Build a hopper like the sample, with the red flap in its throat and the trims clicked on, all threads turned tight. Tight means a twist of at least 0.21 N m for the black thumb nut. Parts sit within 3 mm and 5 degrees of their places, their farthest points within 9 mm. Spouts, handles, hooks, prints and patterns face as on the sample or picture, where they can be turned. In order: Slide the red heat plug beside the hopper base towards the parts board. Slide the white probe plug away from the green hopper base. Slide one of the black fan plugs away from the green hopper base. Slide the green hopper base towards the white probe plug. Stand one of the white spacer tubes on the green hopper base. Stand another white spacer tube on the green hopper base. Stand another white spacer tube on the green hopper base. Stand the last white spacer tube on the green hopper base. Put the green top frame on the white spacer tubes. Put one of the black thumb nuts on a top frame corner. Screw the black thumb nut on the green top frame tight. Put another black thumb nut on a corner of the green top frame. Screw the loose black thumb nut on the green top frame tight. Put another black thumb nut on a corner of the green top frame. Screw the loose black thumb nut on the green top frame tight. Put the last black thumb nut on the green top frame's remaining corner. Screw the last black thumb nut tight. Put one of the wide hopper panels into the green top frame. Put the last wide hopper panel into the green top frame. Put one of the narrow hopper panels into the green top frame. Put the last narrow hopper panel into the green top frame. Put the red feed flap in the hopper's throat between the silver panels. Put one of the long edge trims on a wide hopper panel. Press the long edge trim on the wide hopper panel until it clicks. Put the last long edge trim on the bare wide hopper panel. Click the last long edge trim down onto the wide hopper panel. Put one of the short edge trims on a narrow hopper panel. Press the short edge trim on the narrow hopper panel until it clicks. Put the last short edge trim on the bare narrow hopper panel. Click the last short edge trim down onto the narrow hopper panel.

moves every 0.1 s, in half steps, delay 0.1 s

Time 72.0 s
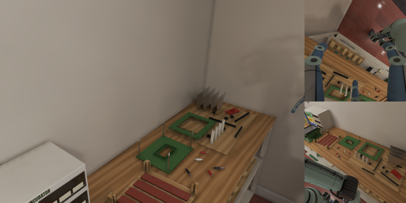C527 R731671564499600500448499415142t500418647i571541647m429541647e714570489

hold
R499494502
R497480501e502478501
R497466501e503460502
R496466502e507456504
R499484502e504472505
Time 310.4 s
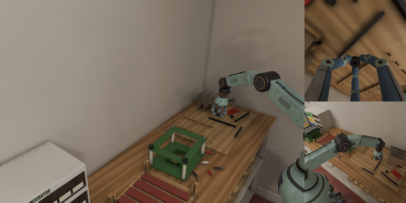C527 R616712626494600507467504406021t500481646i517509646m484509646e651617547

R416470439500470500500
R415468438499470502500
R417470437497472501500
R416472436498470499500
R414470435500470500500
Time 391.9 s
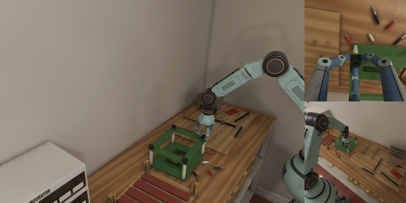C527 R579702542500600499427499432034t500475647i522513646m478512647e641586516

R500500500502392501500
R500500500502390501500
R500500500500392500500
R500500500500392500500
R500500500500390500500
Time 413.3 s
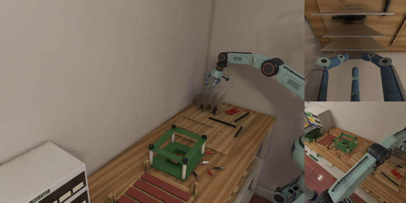C527 R616681684475595518410484460038t500473647i524513646m476513647e685617605

hold
hold
hold
hold
hold
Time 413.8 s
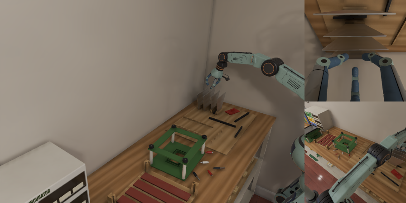C527 R616681684475595518410484460038t500473647i524513646m476513647e685617605

R498510499t500502499i498499499m502499499
R496522498t500507498i492496497m508495497
R496526500500498500500t500502500i498499500m502499500
R497524501t500506498i493496497m508496497
R497514501t500500501i501500501m500500501
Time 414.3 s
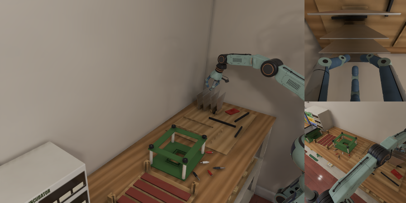C527 R615686684475595518410484459028t500477645i519511645m482511645e685619605

Rt500505499i494496498m507496498
Rt500499501i501501501m499500501
Rt500506498i493496498m507496497
Rt500497501i504502502m495503502
hold
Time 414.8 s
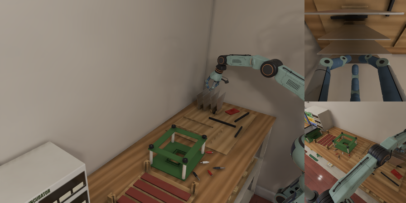C527 R615686684475595518410484459018t500481645i515508644m486508644e685619605

hold
R502516501499500502500
R504532500i501501501
R504536502
R502532501
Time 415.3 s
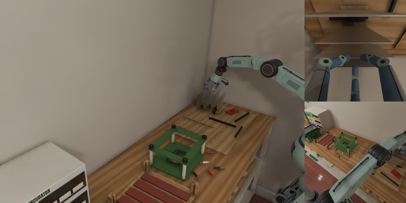C527 R616692684474595517410483459030t500477646i520511647m480511646e685620606

R500534500
R500530500
R500518500
hold
hold
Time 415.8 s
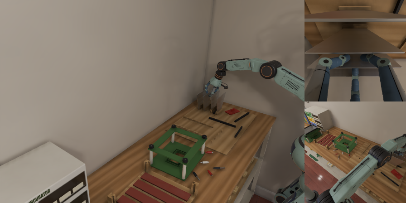C527 R616698684474595517410483459030t500477646i520512647m480511646e684622606

hold
Rt500504500i495497500m504498500
hold
Rt500504501i495497500
Rt500504500i495497499m504498500
Rt500505500i495497500m504498500
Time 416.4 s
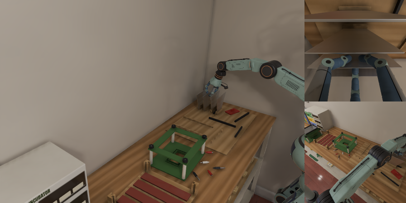C527 R616698684474595517410483459019t500482647i514508647m484509646e684622606

Rt500505500i496498500m504498500
Rt500505500i496498500m504498500
Rt500505500i495497500m504498500
Rt500505500m504497500
Rt500505500i495497500m500499500
